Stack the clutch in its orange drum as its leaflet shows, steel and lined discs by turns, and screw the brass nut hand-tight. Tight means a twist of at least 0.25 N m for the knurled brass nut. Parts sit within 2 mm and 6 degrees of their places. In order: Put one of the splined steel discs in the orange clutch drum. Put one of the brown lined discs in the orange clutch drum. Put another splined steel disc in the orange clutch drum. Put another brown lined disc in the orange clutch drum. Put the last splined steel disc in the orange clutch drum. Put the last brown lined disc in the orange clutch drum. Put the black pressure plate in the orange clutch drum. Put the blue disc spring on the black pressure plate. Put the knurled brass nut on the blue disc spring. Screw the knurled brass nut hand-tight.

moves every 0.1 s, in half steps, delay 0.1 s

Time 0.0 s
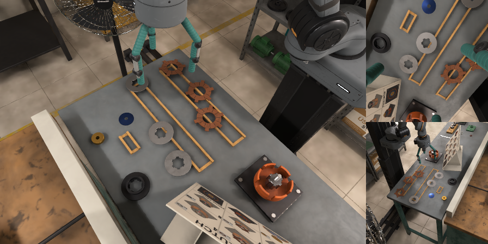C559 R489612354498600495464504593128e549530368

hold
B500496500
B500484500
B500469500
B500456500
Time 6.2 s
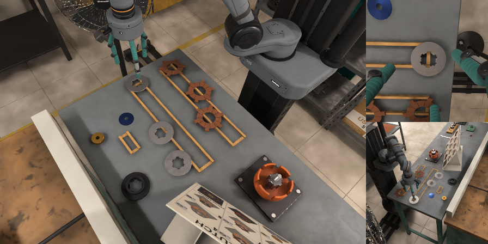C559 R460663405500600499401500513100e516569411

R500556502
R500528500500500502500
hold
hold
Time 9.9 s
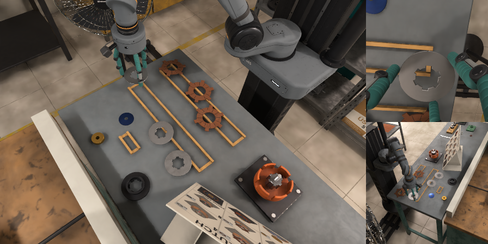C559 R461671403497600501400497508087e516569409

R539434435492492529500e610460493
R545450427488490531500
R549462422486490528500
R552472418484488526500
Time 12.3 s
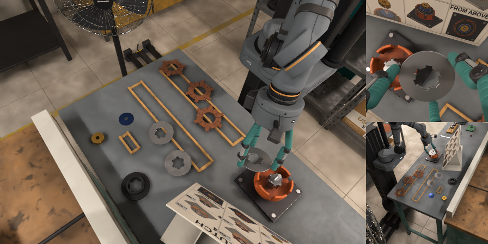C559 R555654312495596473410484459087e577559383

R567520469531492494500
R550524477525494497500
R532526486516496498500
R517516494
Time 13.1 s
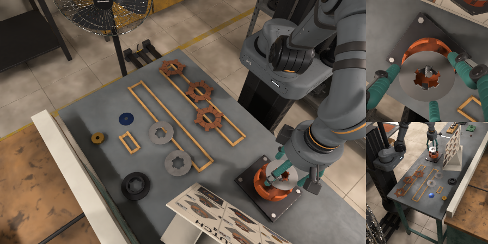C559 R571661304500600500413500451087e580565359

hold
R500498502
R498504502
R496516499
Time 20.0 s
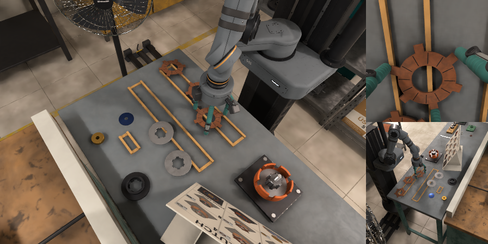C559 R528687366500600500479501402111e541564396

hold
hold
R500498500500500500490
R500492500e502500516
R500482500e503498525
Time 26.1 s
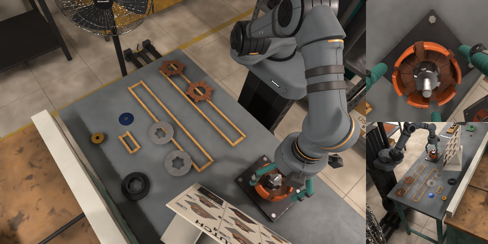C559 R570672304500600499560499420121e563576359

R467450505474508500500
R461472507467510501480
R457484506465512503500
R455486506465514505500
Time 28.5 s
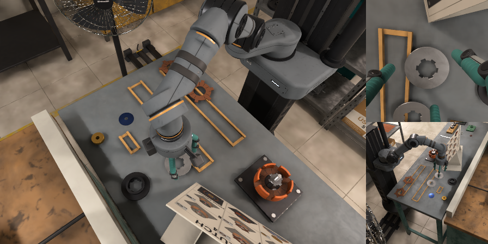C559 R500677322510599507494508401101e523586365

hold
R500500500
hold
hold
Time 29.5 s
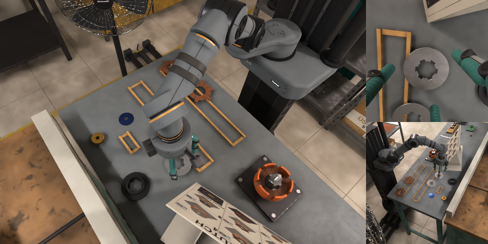C559 R500677321509599507493508401101e523586364

R501550508
R501548506502500500500
R502530502
R502514500
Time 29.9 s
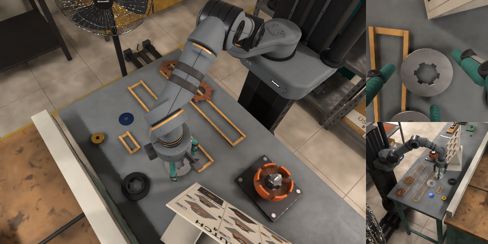C559 R500685323509599509493509401101e522589363

R502506502
hold
hold
hold
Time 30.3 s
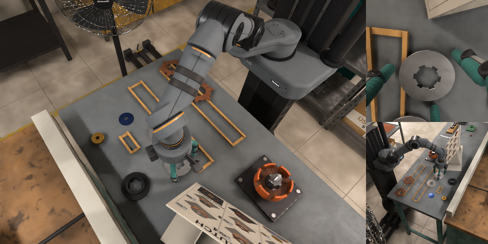C559 R500687323509599508493509401101e522589363

R500500500500500500478
hold
hold
hold
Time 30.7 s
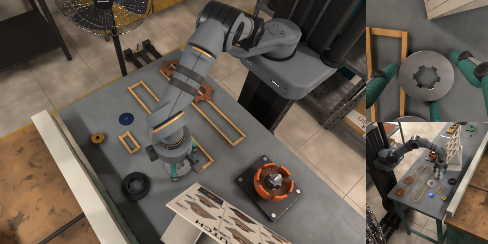C559 R500687323509599508493508401091e522589363

hold
hold
hold
R500502500502500500490
R500500500
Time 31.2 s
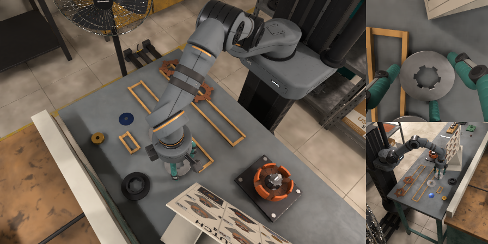C559 R500687323509599508493508401086e522589363

R500492500
R500482500
R498472500
R500474500
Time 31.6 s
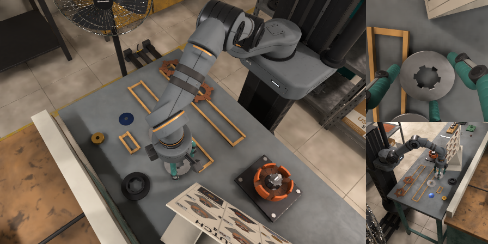C559 R500684323509599509493509401086e523588363

R500486500
hold
hold
hold
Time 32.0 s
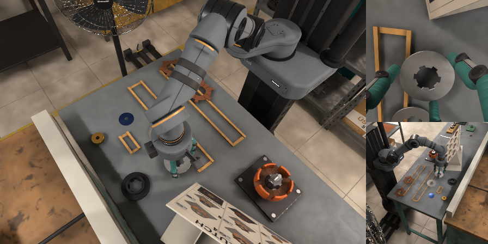C559 R500682323509599509493509401086e523587364

R500476498
R504450499498500502500
R512426498491502505500
R519416495486504510500e533450549
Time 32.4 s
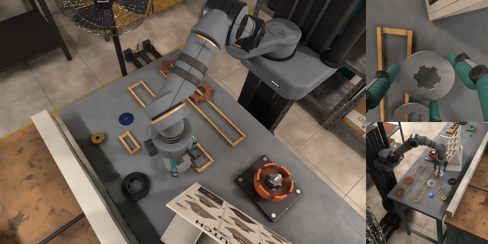C559 R500677322508599508493508401086e524585365

R523424491480506515500e541448564
R528444490473506518500
R530458490471506518500
R530466488471506518500
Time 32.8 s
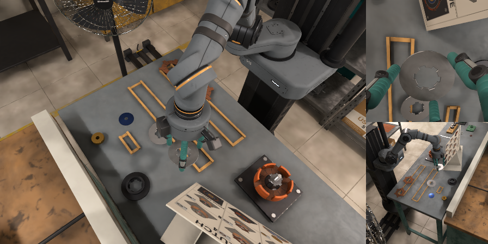C559 R505661321496600492489491401086e533573378

R532474486469506516500
R536478485468508514500
R549480485466510509500
R563484481469510504500
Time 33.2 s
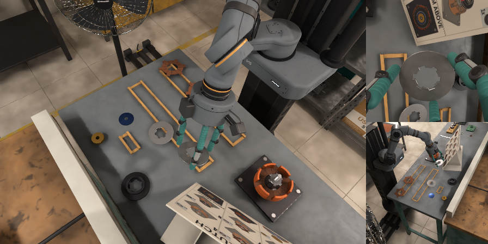C559 R512655317482593469487467407086e542565394

R582490475477512493500
R597498471484514484500
R601502472491514479500
R603502472493514477500
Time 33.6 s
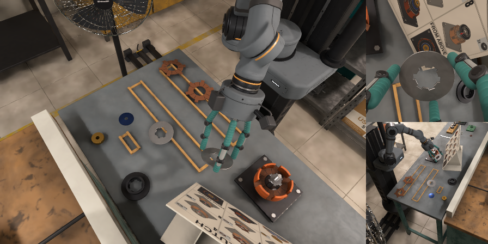C559 R530653312481587454477450416086e549562400

R603506474500514474500
R596508477508512475500
R579510481519510478500
R565510485529510484500
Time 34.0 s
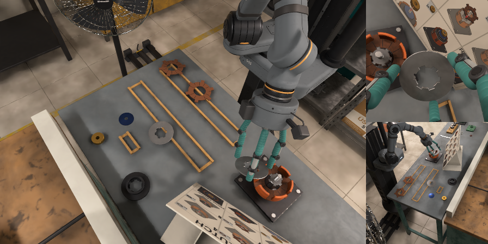C559 R552654307492589455459456420086e554562394

R552512489532508488500
R546512492534508491500
R539512495533508493500
R535514495533506497500
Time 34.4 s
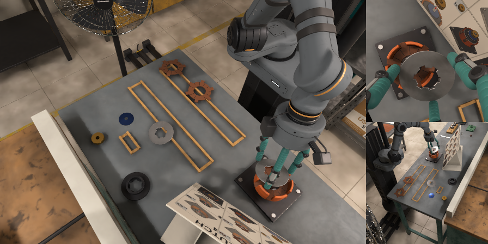C559 R564656305499598479450481415086e559566377

R527520496526504500500
R519520497518502501500
R508512501
R500504502502500500500
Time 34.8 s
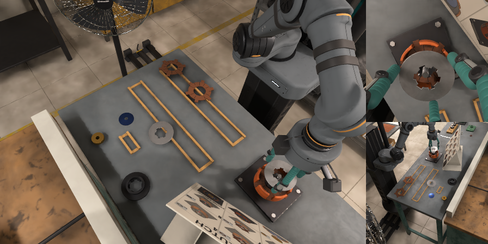C559 R570660303500600499447499415086e563572362

hold
hold
R502524498
R502544500500502500500
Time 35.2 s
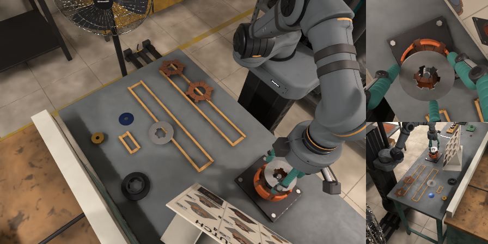C559 R570661304500600500447500415086e564572361

R502540500
R500524500
R500514502
R500510500
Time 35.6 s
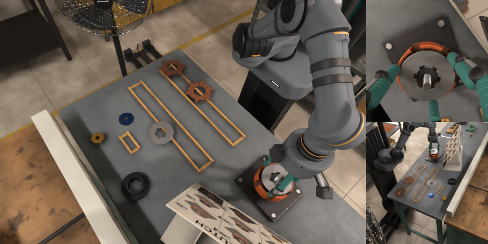C559 R571669304500600500446500416086e564574359

R500506500
hold
hold
R500500500500500500514
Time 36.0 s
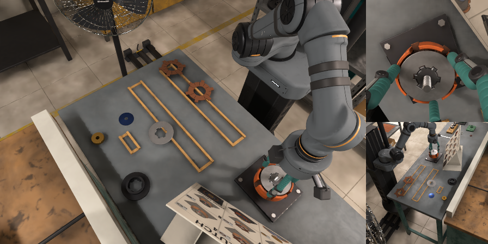C559 R571670304500600500446500416086e564575359

R500500500500500502510
hold
hold
hold
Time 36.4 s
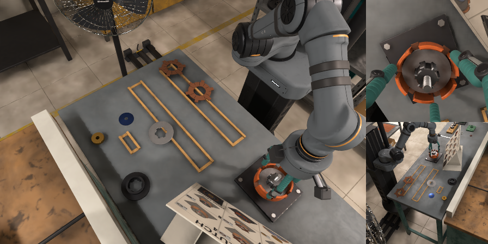C559 R571670304499600500446500416096e564574359

hold
R495480503
R487460508496500499500
R467454518484498502500
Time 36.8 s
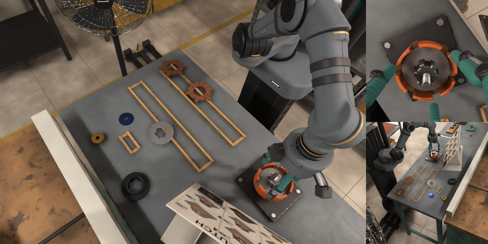C559 R570667304500600500446499416096e564574359

R448460527471496504500
R437470532467496505500
R435480533467496507528
R430486537468496514500
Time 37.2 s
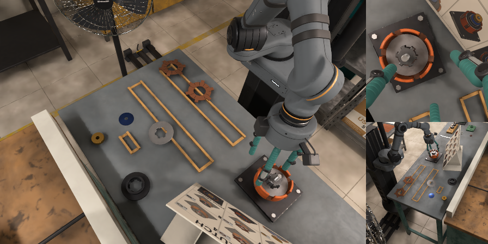C559 R558660310496597478449479416096e557566378

R425488544469496516500
R422490554477496519500
R419494561485496520500
R424498568497496518500
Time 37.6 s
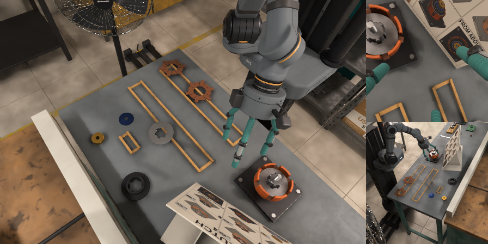C559 R542657321485589458457456422120e552561400

R429502577506496517500
R435504586510496516500
R445504591514498514500
R454506595514498514500
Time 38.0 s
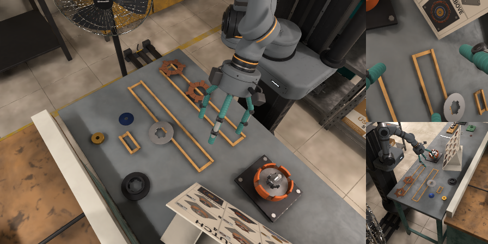C559 R527658338476588460465454419124e550559415

R464510598514496512500
R475512604519496509500
R483516605522498503500
R491520604527498496500
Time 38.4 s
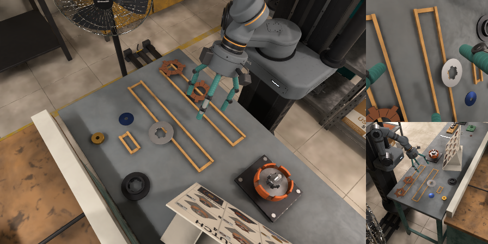C559 R520659360470590469471461413124e551559429

R500524603530496488500
R505528596529496480500
R508532588528496476500
R509540578524496471500e478506485
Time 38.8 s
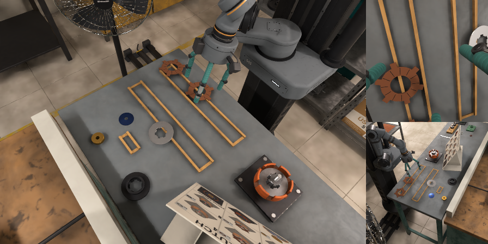C559 R520666385483598490471485405124e552559436

R509548568520498471500
R509552552513498478500
R503546525506498487500
R501528508503500494500
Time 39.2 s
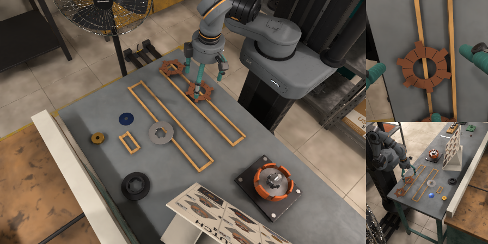C559 R521675395499600500472499404124e547560432

R501508504
hold
hold
R498526498
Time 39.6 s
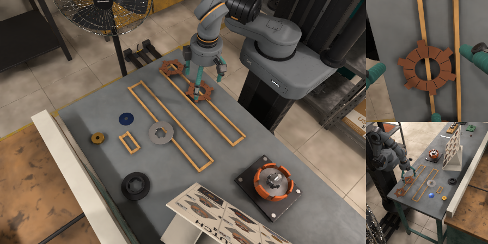C559 R521677396500600500472500404124e545561430

R498548498e478518471
R500544498e483518477
R500526500
R500512500
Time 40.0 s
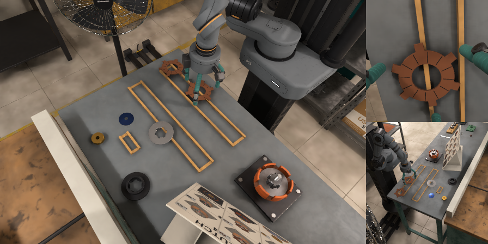C559 R521686396500600501472501404124e542564425

R500506500
hold
hold
R500500500500500502479
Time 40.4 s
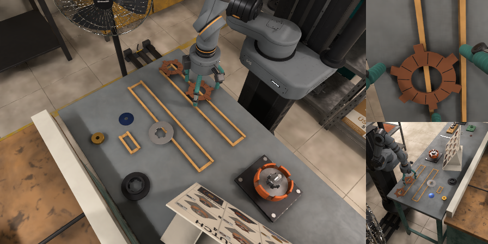C559 R521687396500600500472500404124e541565424

hold
hold
hold
hold
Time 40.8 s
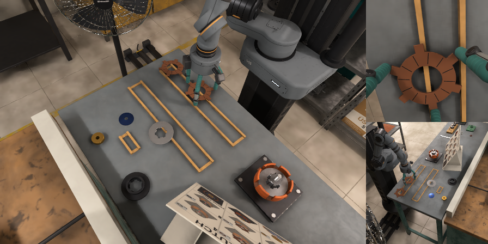C559 R521687396499600500472500404111e541565425

hold
hold
R500494500500500498490
R500486500
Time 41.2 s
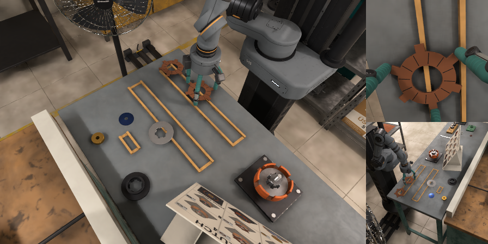C559 R521687396499600500472500404111e541565425

R500476500500502500500
R500472500
R500480500
hold
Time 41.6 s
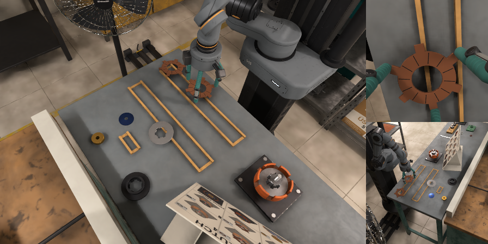C559 R521682396499600500471500404110e543563428

hold
hold
R502476498
R503452494500498502500
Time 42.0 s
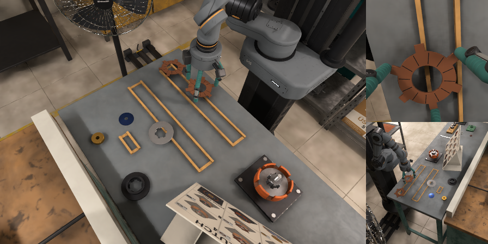C559 R521681396500600500471500404110e544563428

R508430483495496505500
R515420468490492511500
R522428457484488516500
R526446447479486519500
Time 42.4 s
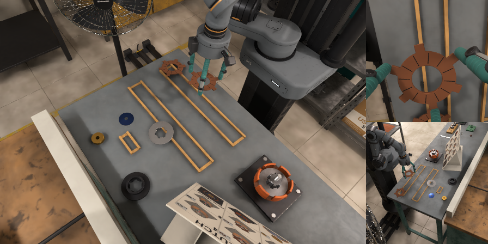C559 R523665391493600494476493403110e551560437

R526460443477484519500
R527470439475482517500e518500531
R532478432474480514500
R539482427474478513500
